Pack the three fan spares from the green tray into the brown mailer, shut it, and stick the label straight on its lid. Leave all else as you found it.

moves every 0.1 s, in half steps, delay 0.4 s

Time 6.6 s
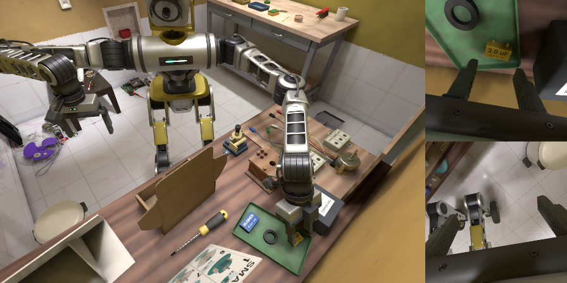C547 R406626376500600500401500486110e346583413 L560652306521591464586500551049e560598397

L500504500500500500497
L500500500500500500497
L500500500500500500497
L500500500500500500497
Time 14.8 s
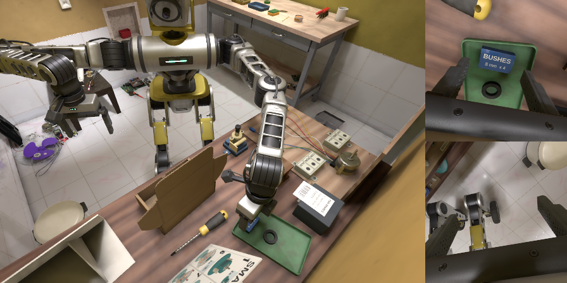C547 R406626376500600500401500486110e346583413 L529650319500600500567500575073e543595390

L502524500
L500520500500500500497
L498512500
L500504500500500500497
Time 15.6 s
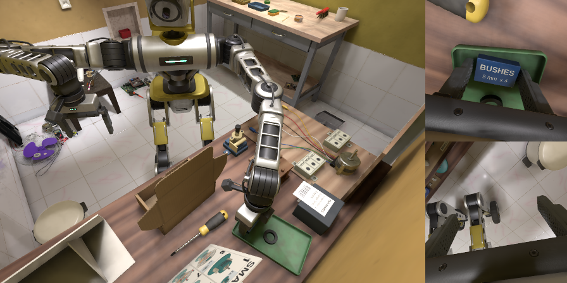C547 R406626376500600500401500486110e346583413 L529660319500600500567500574063e542600389

hold
L500494500500500500497
L498466500
L496434501
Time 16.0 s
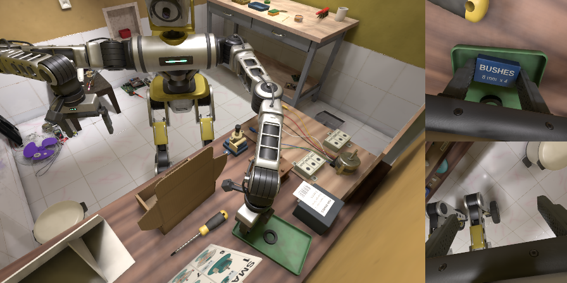C547 R406626376500600500401500486110e346583413 L529661319500600500567500574054e542600389

L490410503498500502500
L483400506496500501500
L477394507496502503500
L471396508495502505500
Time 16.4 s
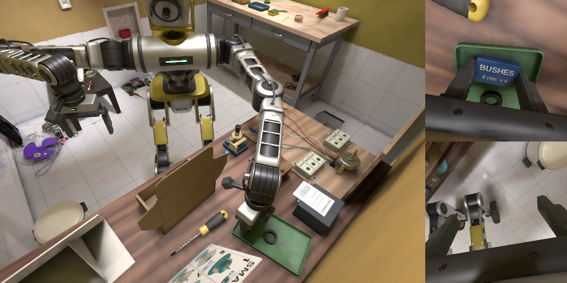C547 R406626376500600500401500486110e346583413 L529655319500600500567500574054e542599389

L466398512495502505500
L462400515495502505500
L457402519496502503500
L453406520496502503500
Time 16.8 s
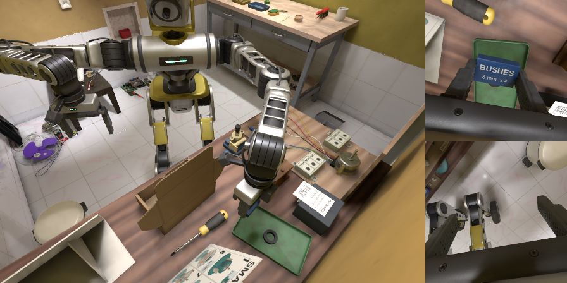C547 R406626376500600500401500486110e346583413 L525636320498600498568503574054e545588390

L447410524496502503500
L442414527496502503500
L434424532498502504500
L425440539
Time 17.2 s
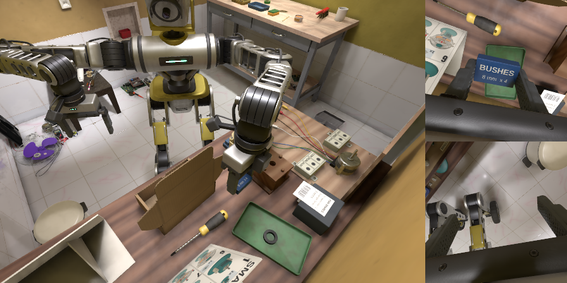C547 R406626376500600500401500486110e346583413 L516611324494600493569509572054e543578392

L416470542500502502500
L414504544
L423542537500502500500
L436572530500502498500
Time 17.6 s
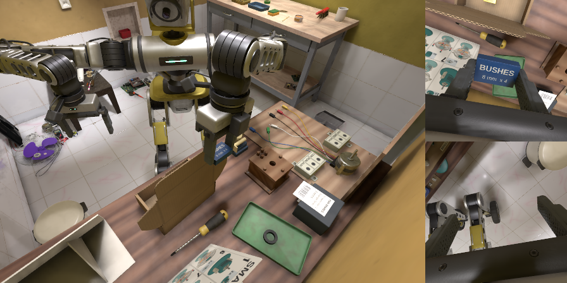C547 R406626376500600500401500486110e346583413 L504595329492599491569512571054e538568394

L449590522502500498500
L458598515504500499500
L467600510504502497500
L471602506504502497500
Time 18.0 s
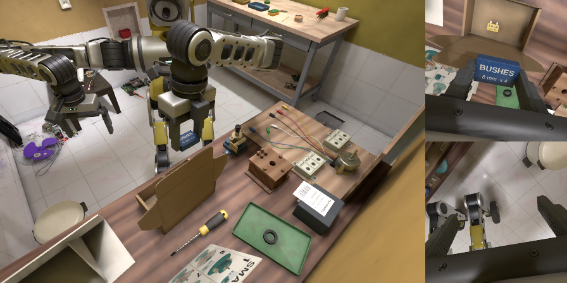C547 R406626376500600500401500486110e346583413 L486595338492599490570513570054e535567393

L475604503504500497500
L482606502505500495500
L484606500507502495500
L484602498504500497500
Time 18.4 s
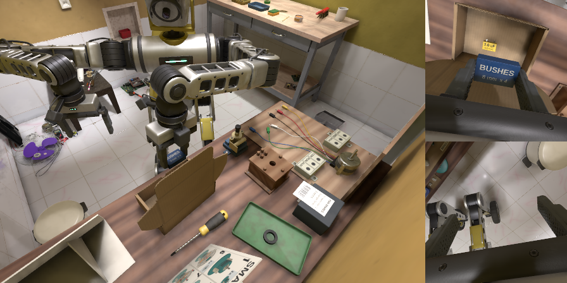C547 R406626376500600500401500486110e346583413 L476616342494600493571509570054e534577390

L488592497504500497500
L492580497
L496560498502500498500
L498540498502500498509
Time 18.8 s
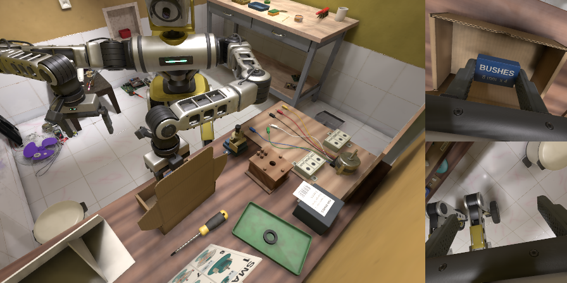C547 R406626376500600500401500486110e346583413 L471643343498600498572503570054e530589387

L500522498
L500510500
hold
hold
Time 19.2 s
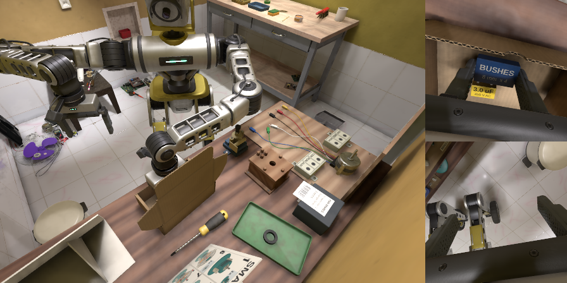C547 R406626376500600500401500486110e346583413 L469659342500600500572500570055e526598387

L500462500498500500500
L504422500498502500500
L508404501496504500500
L510400499496506500500
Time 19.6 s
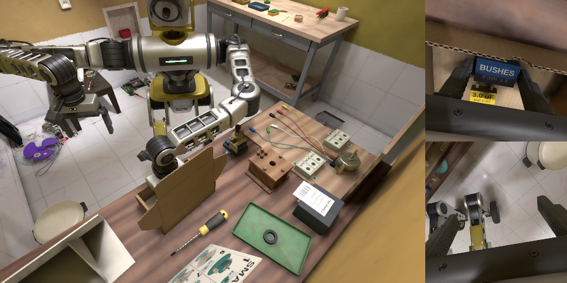C547 R406626376500600500401500486110e346583413 L469661342500600500572500570063e525599387

L514398498494506499500
L516398500494506499500
L518398498494506499500
L521398497494506497500e506438517
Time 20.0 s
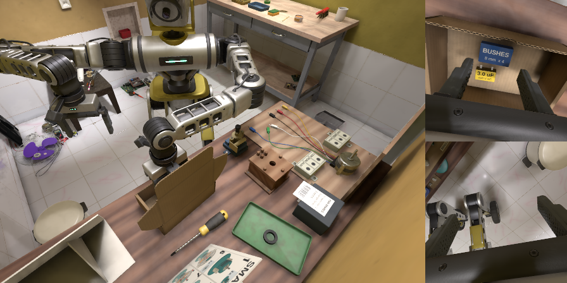C547 R406626376500600500401500486110e346583413 L470644342500600498573501568063e527592387

L525400495494508497500e504442517
L531402494494508499500
L540408489494506499500
L551414482494506497500
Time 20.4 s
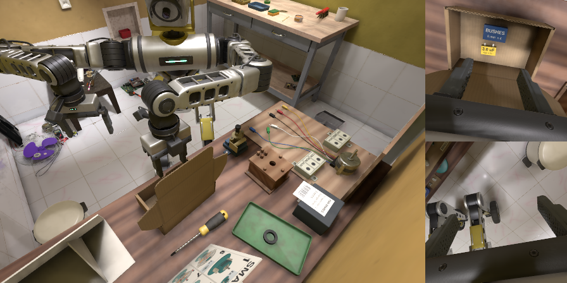C547 R406626376500600500401500486110e346583413 L474621341501600493576504564063e530580389

L566438472497508496500
L579468464496508498497
L586506458494506497500
L584536456495506495500
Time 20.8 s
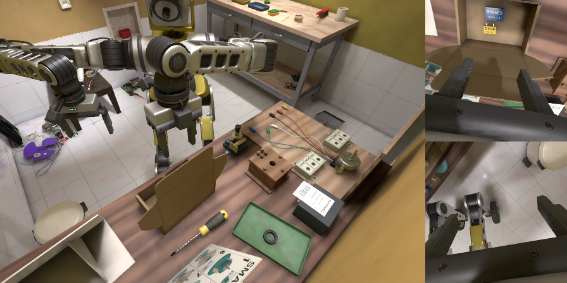C547 R406626376500600500401500486110e346583413 L481602340501599489579506560063e531569392

L578558457497506496500
L571566461497506496500
L569570464499506496500
L567572466499506496496
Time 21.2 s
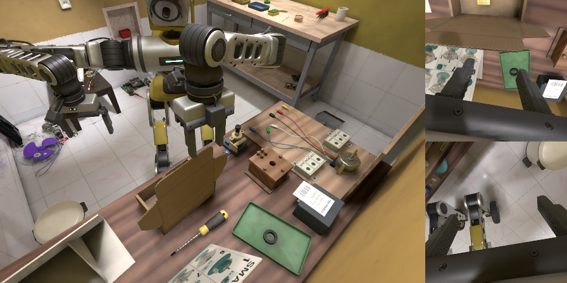C547 R406626376500600500401500486110e346583413 L497594333502599485583506556060e537566394

L564574468499504496500
L563576467499504496500
L560578469499506496500
L560580471499506496500
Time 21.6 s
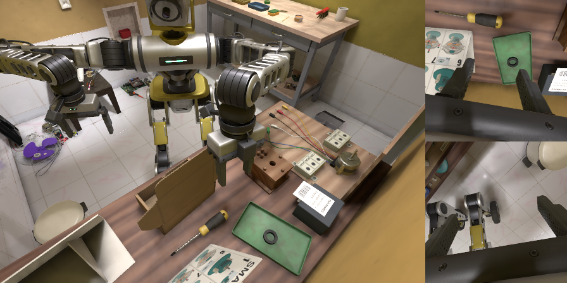C547 R406626376500600500401500486110e346583413 L515610323505598483586504551060e545574394

L558582471499504496500
L554582470499504496500
L545584475
L536578482500502498500
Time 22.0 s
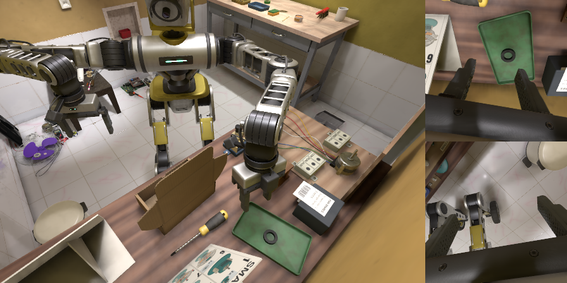C547 R406626376500600500401500486110e346583413 L528625316507598482588502548056e549582393

L521548491
hold
L500498498
hold
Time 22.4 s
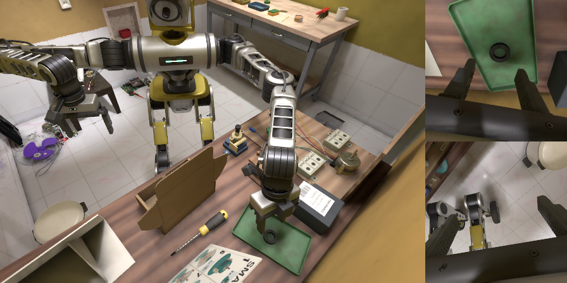C547 R406626376500600500401500486110e346583413 L541646310509598482589500545056e549592391

hold
L498516498500500500497
L500532496
L500536496500502500497
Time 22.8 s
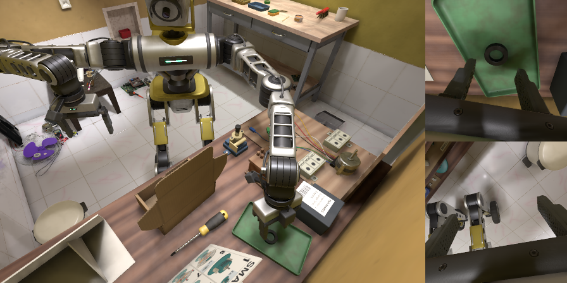C547 R406626376500600500401500486110e346583413 L542650309510598481590500545056e547595391

L500530498
L500524500
L500520500500500500497
L500512500
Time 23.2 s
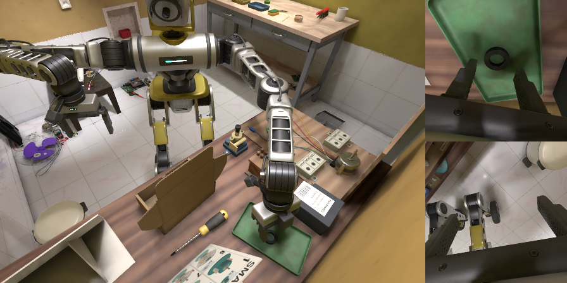C547 R406626376500600500401500486110e346583413 L542655308510598482590500544050e546597390

L500506500500500500497
hold
L500500500500500500497
hold
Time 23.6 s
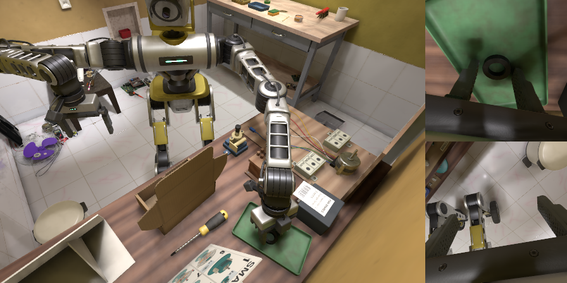C547 R406626376500600500401500486110e346583413 L542659308509598481590500544047e545600390

L500500500500500500497
hold
L500500500500500500497
hold
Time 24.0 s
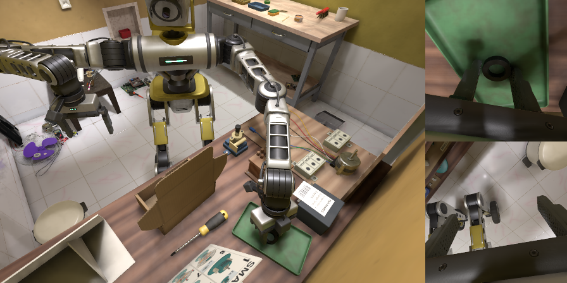C547 R406626376500600500401500486110e346583413 L542660308509598481590500544041e545600390

L500494500
L496468501498496502500
L489436505498494502500
L481412510498490502500
L470402514496486503500
L463400520496484503500
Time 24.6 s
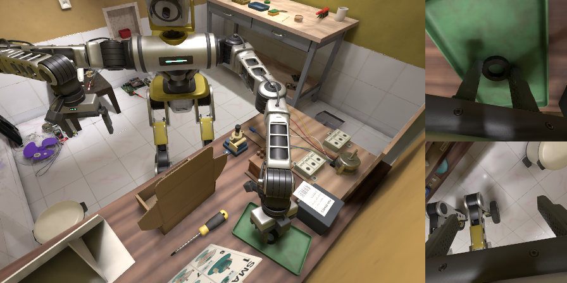C547 R406626376500600500401500486110e346583413 L542660308509598481590500544038e545600390

L459402523496484503500
L454406527496482503500
L454408531497480506500
L452410532497480506500
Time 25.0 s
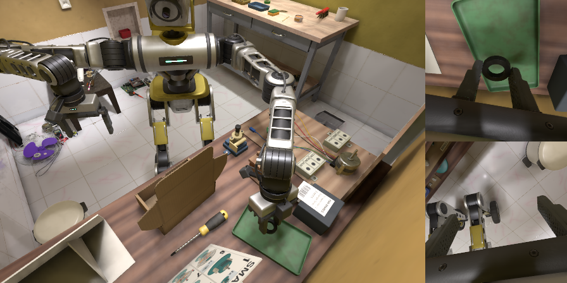C547 R406626376500600500401500486110e346583413 L539645310509597480587502549038e550591392

L447412534498482504500
L445414537498480504500
L445416539498478504500
L442420543500478504500
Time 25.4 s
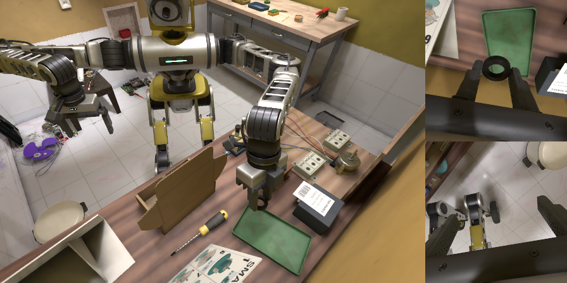C547 R406626376500600500401500486110e346583413 L529621316509597477578507562038e551580394

L438426547500480504500
L433434552500478504500
L429446556501478504500e464446518
L424476559502478502500e465444522
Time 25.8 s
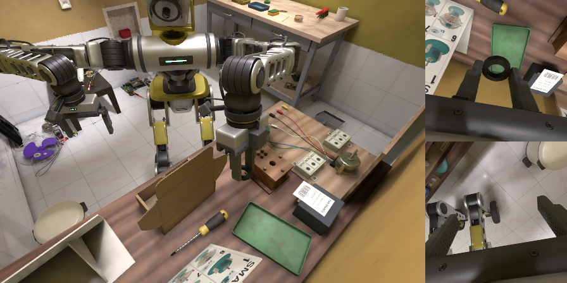C547 R406626376500600500401500486110e346583413 L517601324510597476567511573038e547570396

L424510559504478500500e474468515
L438552545504478500500
L454584531504478500500
L469602518506478501500
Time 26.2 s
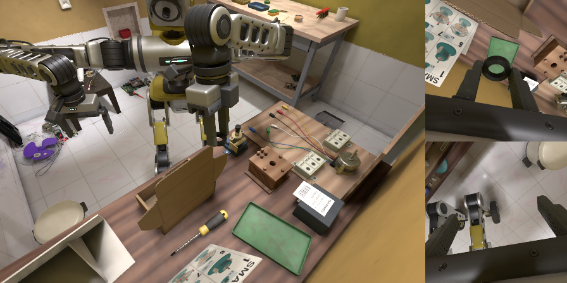C547 R406626376500600500401500486110e346583413 L502587336511597478554513583038e540560398

L480606512506478501500
L487606506506478501500
L492608503506478499500
L494608501504480499500
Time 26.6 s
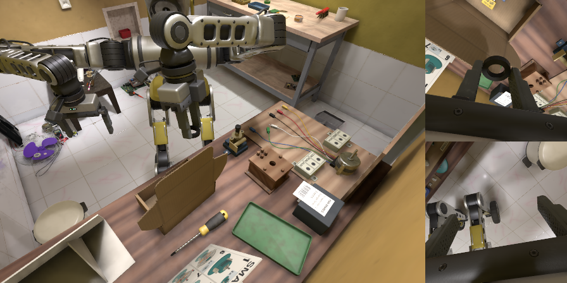C547 R406626376500600500401500486110e346583413 L489594346514597482541511591038e536558399

L496608500504480499500
L498606500506482499500
L498606498504484499500
L500596498504486497500
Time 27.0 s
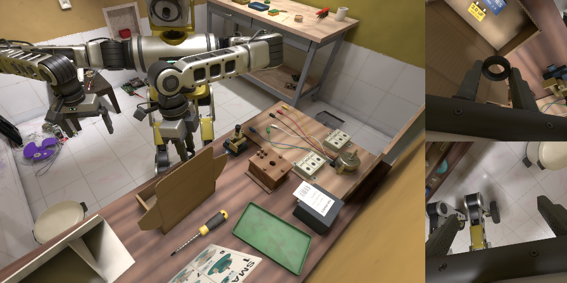C547 R406626376500600500401500486110e346583413 L485617348517598489525507597038e535568393

L500584500504488499500
L500564500502492500500
L502544500500496500509
L500522500
